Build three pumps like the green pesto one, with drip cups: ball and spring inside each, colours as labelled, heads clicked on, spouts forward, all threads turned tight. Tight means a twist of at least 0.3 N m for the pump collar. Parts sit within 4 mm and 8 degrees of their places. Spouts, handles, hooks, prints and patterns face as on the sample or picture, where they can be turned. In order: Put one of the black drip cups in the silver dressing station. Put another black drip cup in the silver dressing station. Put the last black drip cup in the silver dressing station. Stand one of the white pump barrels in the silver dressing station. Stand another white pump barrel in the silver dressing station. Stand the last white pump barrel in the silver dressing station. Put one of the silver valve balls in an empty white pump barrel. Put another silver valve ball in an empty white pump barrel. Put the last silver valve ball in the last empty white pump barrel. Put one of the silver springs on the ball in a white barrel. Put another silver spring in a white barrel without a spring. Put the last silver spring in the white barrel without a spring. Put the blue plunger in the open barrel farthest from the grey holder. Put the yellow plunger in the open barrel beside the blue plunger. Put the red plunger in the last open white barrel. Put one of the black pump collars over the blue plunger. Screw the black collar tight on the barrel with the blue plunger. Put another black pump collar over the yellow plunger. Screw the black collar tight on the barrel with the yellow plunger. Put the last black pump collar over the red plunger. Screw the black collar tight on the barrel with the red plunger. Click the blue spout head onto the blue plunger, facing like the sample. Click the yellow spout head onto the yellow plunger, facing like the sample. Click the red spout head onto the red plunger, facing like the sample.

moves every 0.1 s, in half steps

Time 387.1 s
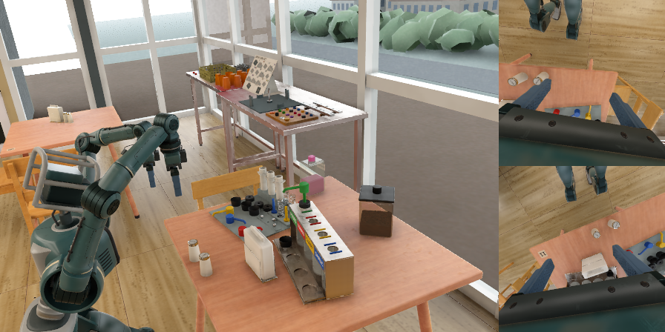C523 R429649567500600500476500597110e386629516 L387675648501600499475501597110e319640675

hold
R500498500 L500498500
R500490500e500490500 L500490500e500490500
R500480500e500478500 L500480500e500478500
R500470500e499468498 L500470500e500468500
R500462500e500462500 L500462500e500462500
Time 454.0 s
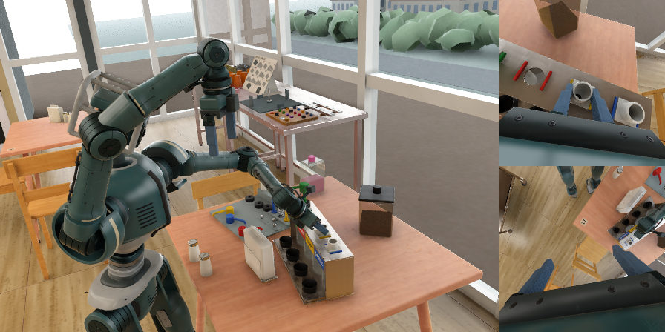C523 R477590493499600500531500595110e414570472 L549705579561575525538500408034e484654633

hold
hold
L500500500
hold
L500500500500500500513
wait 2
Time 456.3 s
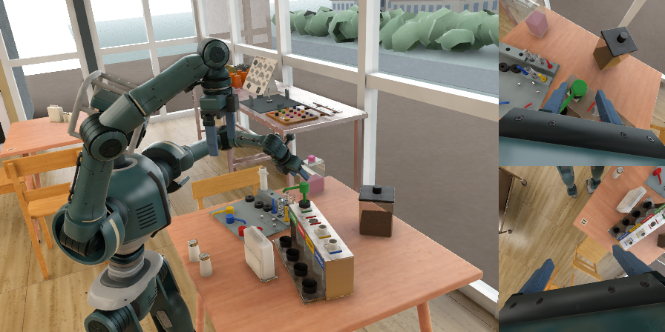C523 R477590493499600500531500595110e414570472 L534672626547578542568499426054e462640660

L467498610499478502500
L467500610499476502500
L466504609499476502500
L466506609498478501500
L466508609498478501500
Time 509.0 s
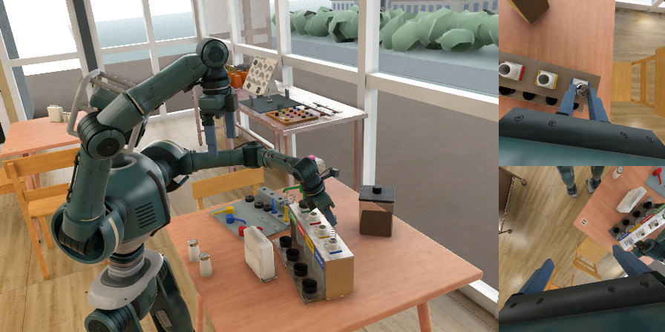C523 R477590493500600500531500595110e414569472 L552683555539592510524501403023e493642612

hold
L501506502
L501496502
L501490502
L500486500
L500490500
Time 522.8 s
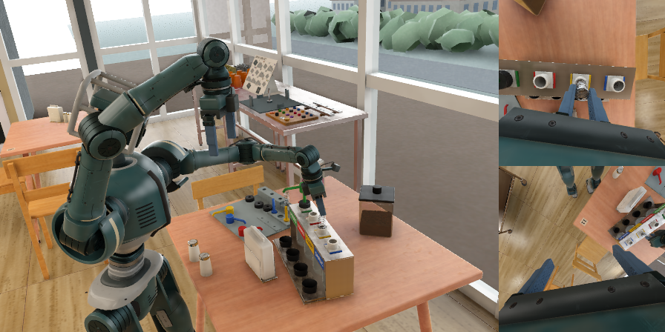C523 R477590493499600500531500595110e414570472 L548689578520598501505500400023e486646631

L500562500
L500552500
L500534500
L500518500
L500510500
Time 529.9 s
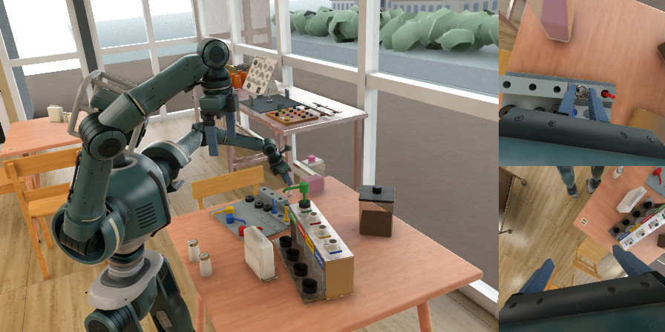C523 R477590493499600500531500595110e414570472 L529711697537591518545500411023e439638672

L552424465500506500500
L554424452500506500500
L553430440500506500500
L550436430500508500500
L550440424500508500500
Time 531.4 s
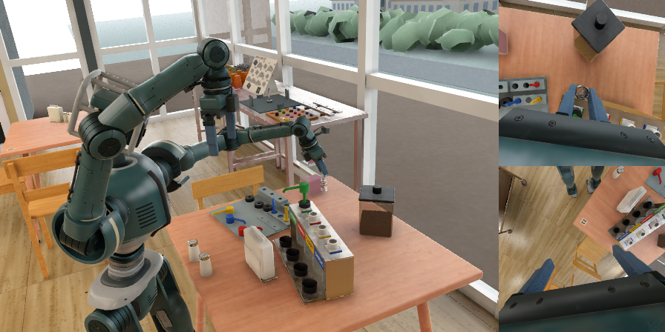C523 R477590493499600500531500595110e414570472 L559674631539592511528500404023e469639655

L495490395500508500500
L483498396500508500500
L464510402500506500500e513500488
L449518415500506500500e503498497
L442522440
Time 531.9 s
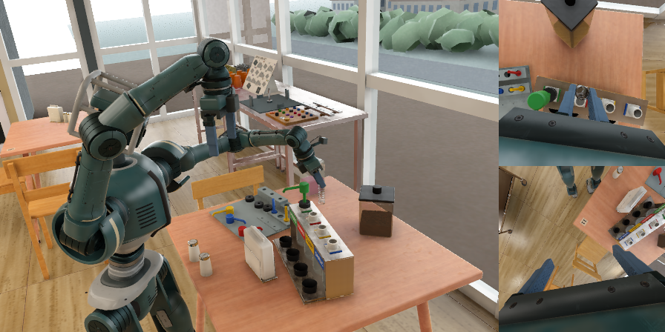C523 R477590493499600500531500595110e414570472 L551675606540591509522500402023e474639650

L443524465498502501500
L459520483
L479512492
hold
hold
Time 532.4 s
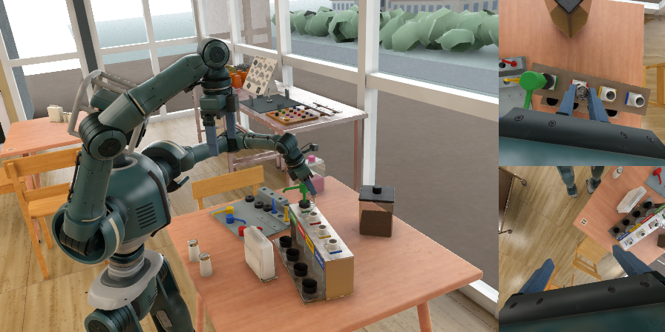C523 R477590493499600500531500595110e414570472 L543679603540591508522499402023e471641652

hold
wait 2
L500506500
L501512502
L501514502
L501512502
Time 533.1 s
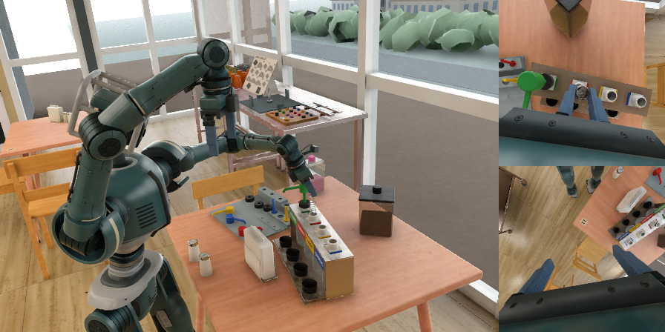C523 R477590493499600500531500595110e414570472 L543681603539592508521499402023e471641652

L500514500
L500516500
L500512500
L500504500
hold
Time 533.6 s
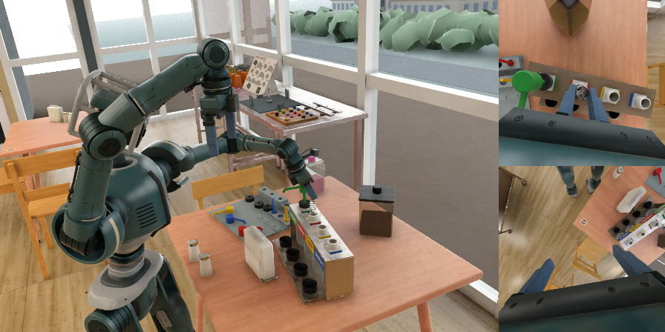C523 R477590493499600500531500595110e414570472 L544684603539592508522499402023e471642653

hold
L500514500
L500532500
L500554500
L499564498
L499554498
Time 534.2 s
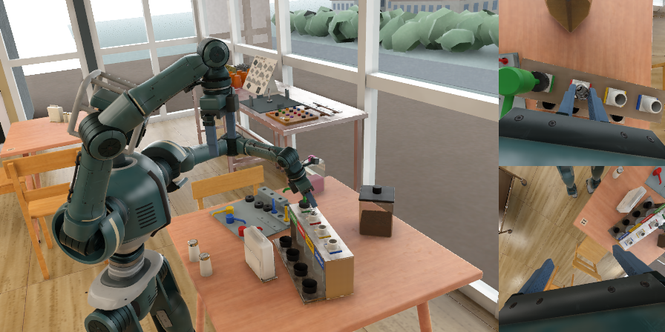C523 R477590493499600500531500595110e414570472 L543694603539592508522500402023e470645653

L500534500
L500518500
L500510500
L500504500
hold
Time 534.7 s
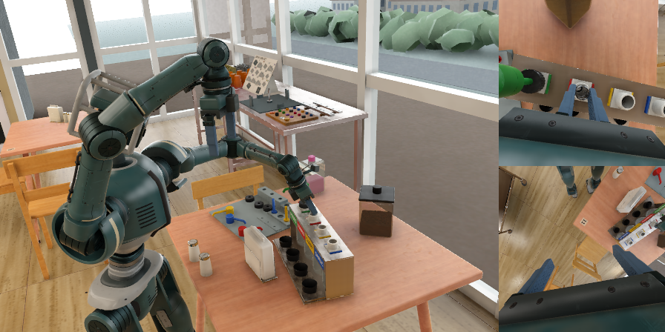C523 R477590493499600500531500595110e414570472 L544699603539592508522499402023e470646653

hold
L500500500500498500512
hold
L500500500500500500500
hold
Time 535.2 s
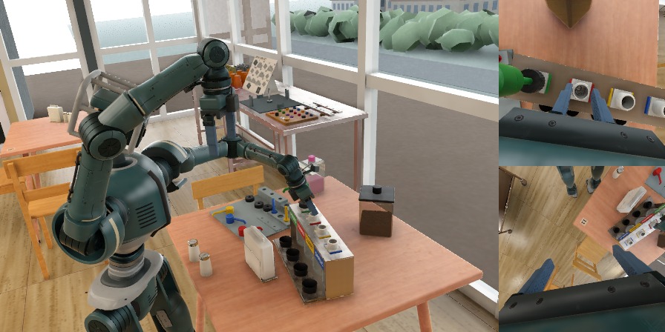C523 R477590493499600500531500595110e414570472 L543699603539592508522499402035e470646652

L500498500
L502490501
L507482504
L523476514
L540472530501498502494
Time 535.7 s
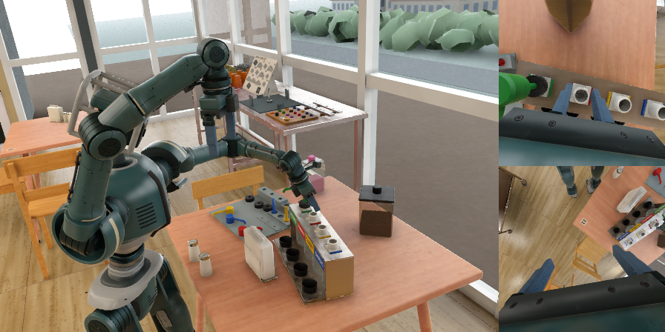C523 R477590493499600500531500595110e414570472 L547695605539592508522500402035e471646652

L550468556499494504500
L547468580498490507500
L530478598498490507500
L511488605499490504500
L491498607499490504500
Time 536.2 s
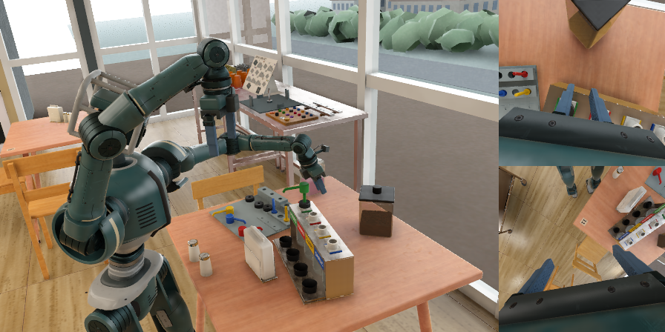C523 R477590493499600500531500595110e414570472 L555689628534594510530499405029e469643654

L478504607498490507500
L469512604498490507500
L462518602498490507500
L456522597498490507500
L451524594498490507500
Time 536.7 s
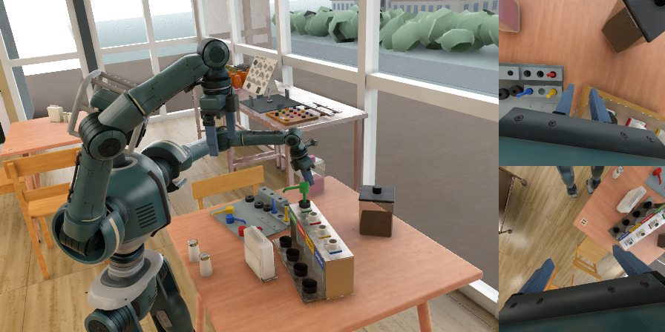C523 R477590493499600500531500595110e414570472 L545693655527596511539499408029e458642663

L446530592498490507500
L443534588498490507500
L440538583497490505500
L436540578497490505500
L432546573498490507500
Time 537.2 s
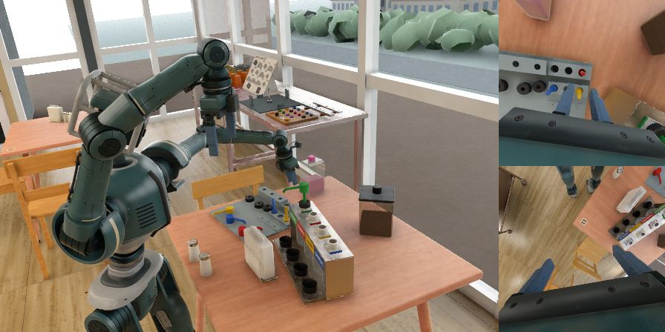C523 R477590493499600500531500595110e414570472 L529703677521597511547500412029e445639669

L432552567496490507500
L430560557496490507500
L428564545497492505500e464492511
Re500500500 L437560526497494503500e469496507
L450552509499496502500
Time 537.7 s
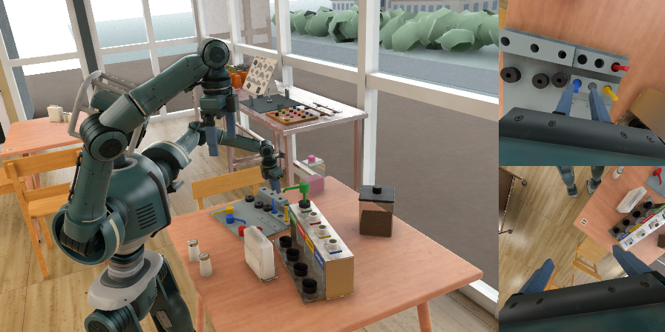C523 R477590493499600500531500595110e414570472 L512718689516598509553499416029e435636672

L471534501
L483520499
L495506497
L499502498
hold
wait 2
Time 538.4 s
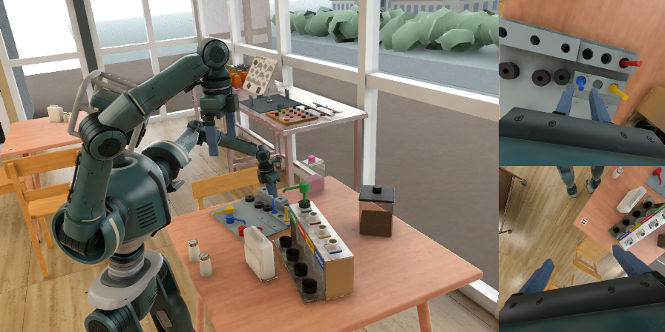C523 R477590493499600500531500595110e414570472 L508722689515598510554500416029e434635673

L500510500498500501500
L500522500
L500534500
L500538500500500500488
L500534500
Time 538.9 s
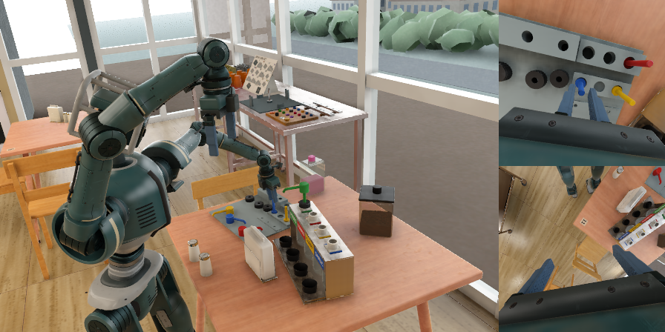C523 R477590493499600500531500595110e414570472 L508729689515599509554499416020e436637672

L498526501
L500516500
hold
L500504500
hold
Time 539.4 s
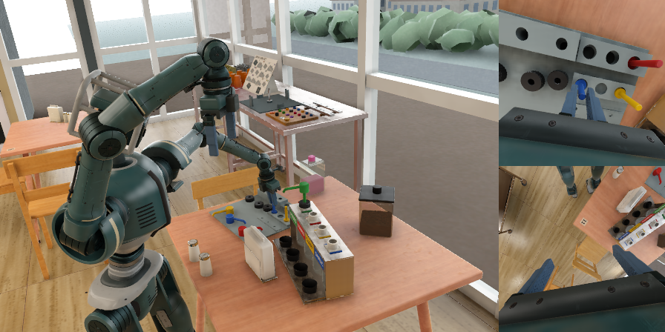C523 R477590493499600500531500595110e414570472 L508732689515598509554499416017e438638672

L500500500500500500491
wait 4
L500500500500500500497
hold
hold
L500486500
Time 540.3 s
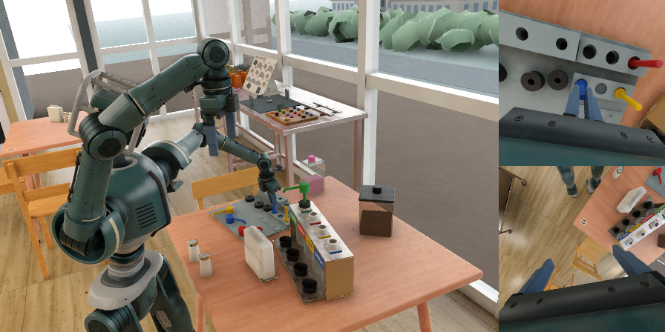C523 R477590493499600500531500595110e414570472 L508732689515598509554499416010e438638672

L500470500
L505464503
L516462504
L534450502
L551436497500502500500
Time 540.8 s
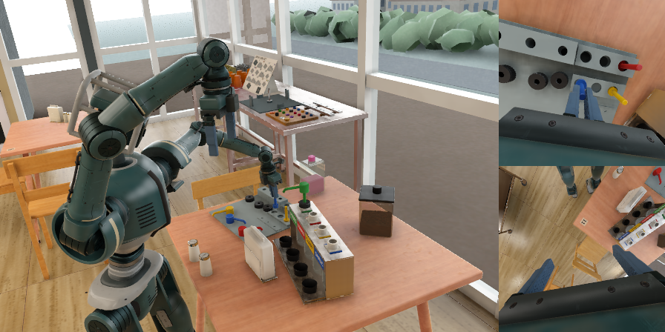C523 R477590493499600500531500595110e414570472 L512723689515598509554499416010e437637672

L564426483500506500500
L566422469502508501500
L565424453502506499500
L562430441500506500500
L556438431500508500500
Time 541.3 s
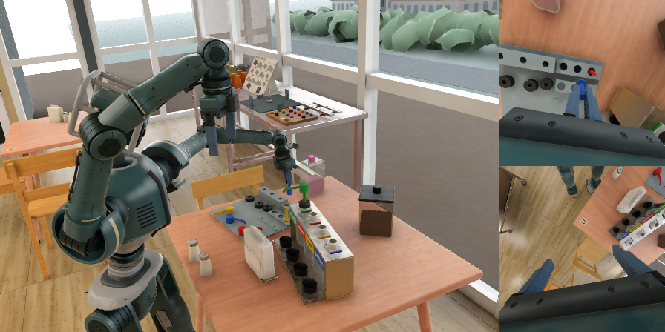C523 R477590493499600500531500595110e414570472 L528703680515599508549500413010e446639669

L552444424500508500500
L548448416500506500500
L546450411500506500500
L543456407500508500500
L540460406500508500500e549494470
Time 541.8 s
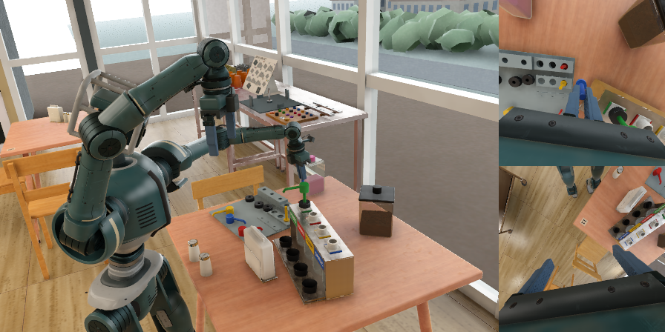C523 R477590493499600500531500595110e414570472 L541690657515599507543500410010e459641662

L537464403500506500500
L534466400500506500500
L530470399500508500500
L530472399500508500500
L527476398500508500500
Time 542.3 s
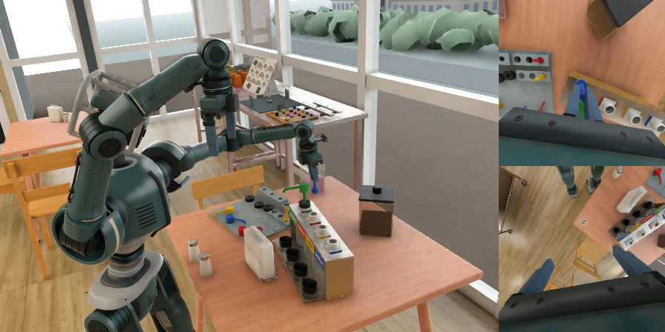C523 R477590493499600500531500595110e414570472 L550681631515599506537500407010e472640652

L526478394500506500500
L522480395500506500500
L522482393499508498500
L517486392499508498500
L515490393498506501500e540488431
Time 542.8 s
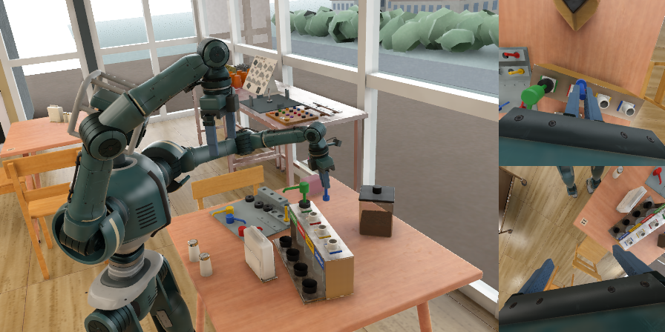C523 R477590493499600500531500595110e414570472 L556676603516599505531500405010e484638636

L513494392498506501500e535488431
L510496390500508500500e534492425
L506502389500508500500e529494424
L502506391500508500500
L495516393499506498500
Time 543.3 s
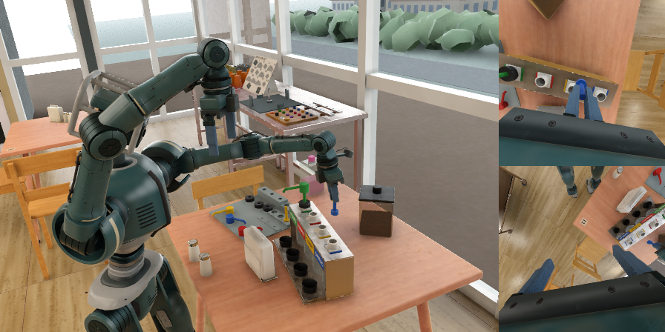C523 R477590493499600500531500595110e414570472 L558675574516599504524500403010e492636617

L488526399500506500500
L480534420500504500500
L474538443
L479530471
L488518487
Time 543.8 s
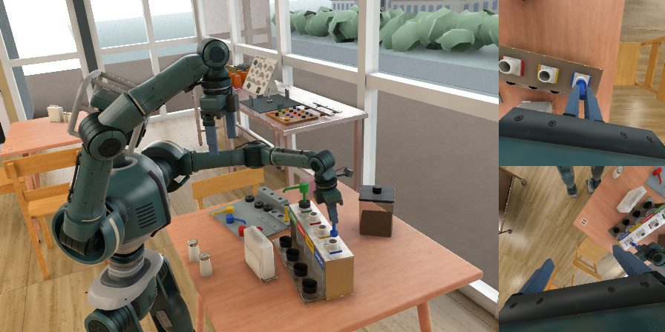C523 R477590493499600500531500595110e414570472 L554684555516599504522500402010e494640607

L496506499
L498502501
hold
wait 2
L500508500498500501500
L498514501
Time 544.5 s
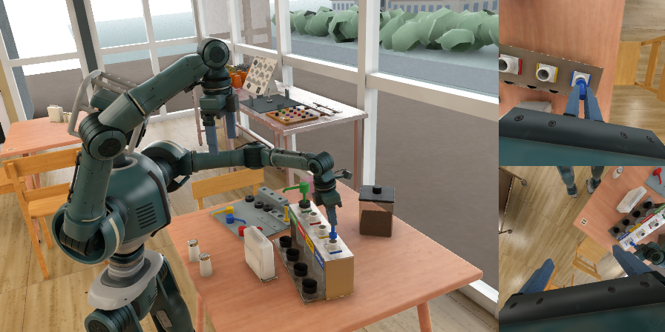C523 R477590493499600500531500595110e414570472 L553685555516599503522499402010e493641607

L498516501
L500514500
L500514500
L500516500
L500520500
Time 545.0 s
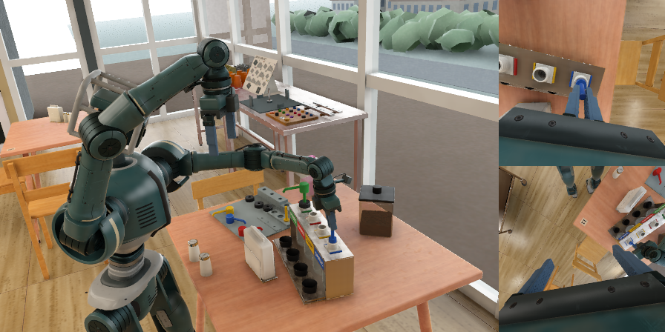C523 R477590493499600500531500595110e414570472 L553689555516599502522499402010e493643608

L501524502
L500522500
L502520499
hold
hold
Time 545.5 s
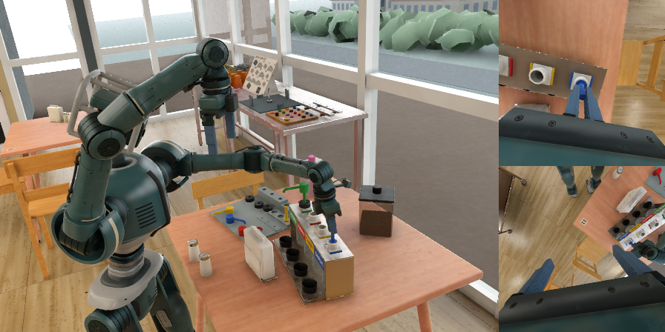C523 R477590493500600500531500595110e414570472 L553692555516599503522499402010e493645608

hold
L500506500
L500502500500500500515
hold
hold
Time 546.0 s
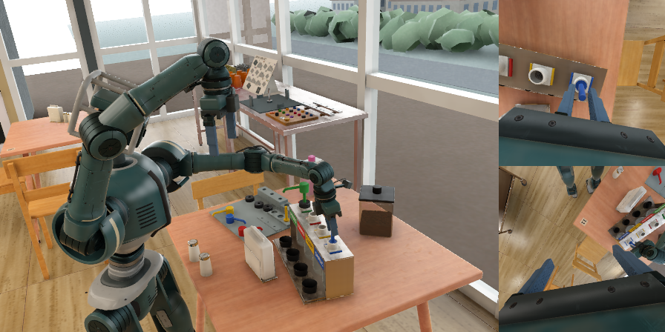C523 R477590493499600500531500595110e414570472 L553693555516599503522499402025e493645608

hold
L499496498
L502484499
L500466500
L498442507
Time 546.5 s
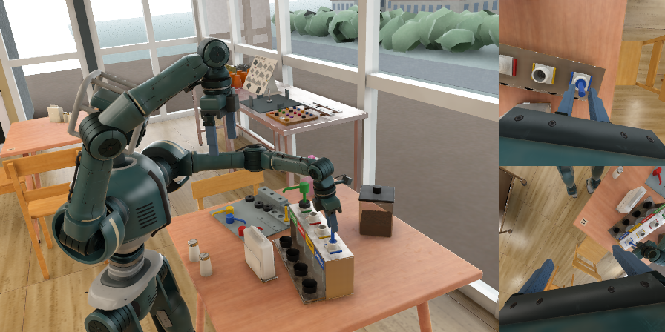C523 R477590493499600500531500595110e414570472 L553688555516599503522499402025e493644608

L495426516500498500504e502460512
L488426543
L482436570501498498500
L475452591501496498500
L473464598501496496500
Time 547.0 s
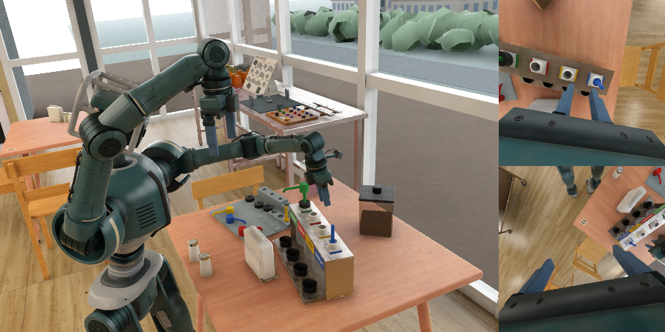C523 R477590493499600500531500595110e414570472 L548671571518598503524499403029e491636620

L473476602501496496500
L473484602501496498500
L471492605501496498500
L471498605501496498500
L471502605501496498500
